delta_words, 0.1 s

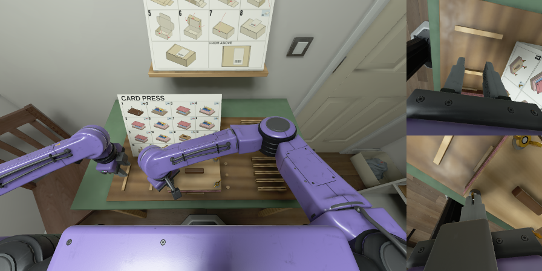R -131 602 168, 0 100 0, 67 0 74, 3. L -307 573 214, 0 100 0, 0 0 100, 34. Base. Head 0 57. Camera 704, 0 84 54, 100 0 0

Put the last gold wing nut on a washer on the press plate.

R down 5 tipaway 0 close 3 B500500500
